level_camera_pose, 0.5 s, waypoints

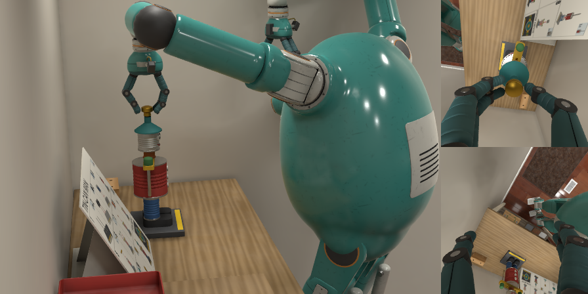R 164 365 2140, 1 100 1, 70 0 -72, 126, tips 0 -75 146, 12 74 147, -12 74 147. L -197 412 1851, 0 100 0, -96 0 -26, 32, tips 0 25 145, 12 -23 147, -12 -24 146. Base. Camera 745, 0 27 96, 100 2 0
R541591785501600501570500428126t500500500i500500500m500500500 L451603713500600500404500474032t500500500i500500500m500500500 B500500500

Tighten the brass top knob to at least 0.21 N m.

L451603713499600501462501408023t500495499i500505499m500504500
